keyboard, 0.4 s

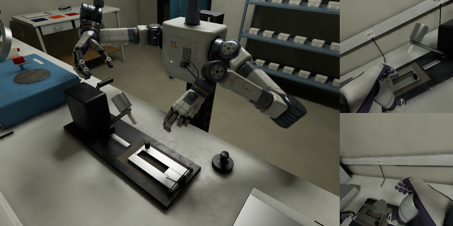R -232 295 635, 56 70 -44, -62 0 -78, 70, tips 15 4 124, 21 90 126, 4 89 126, -12 90 121, -27 90 109. L 22 468 565, -25 96 10, 62 8 78, 60, tips 15 -9 125, 24 -84 125, 7 -85 125, -10 -40 66, -21 -39 60. Camera 625, 1 60 80, 100 -1 0

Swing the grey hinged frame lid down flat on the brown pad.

esc
